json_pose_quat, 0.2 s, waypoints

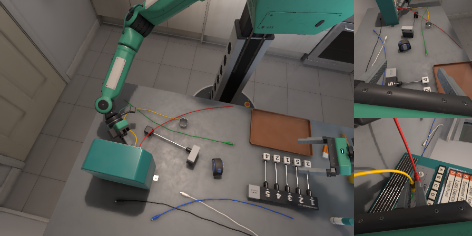R 464 -570 863, 76 50 -40, 11 51 85, 10. L 520 44 1008, -17 -79 -59, -90 37 -24, 110. Base. Camera 690 -404 1662, -42 3 -91, 0 100 3
{"right": {"position": [0.464, -0.570, 0.863], "rotation": [0.344, 0.253, 0.798, 0.425], "gripper": 0.010}, "left": {"position": [0.520, 0.044, 1.008], "rotation": [0.306, 0.453, -0.768, 0.335], "gripper": 0.110}, "base": [0.000, 0.000, 0.000]}

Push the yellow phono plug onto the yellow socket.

{"right": {"position": [0.462, -0.569, 0.864], "rotation": [0.343, 0.252, 0.798, 0.427], "gripper": 0.025}, "left": {"position": [0.519, 0.044, 1.009]}}
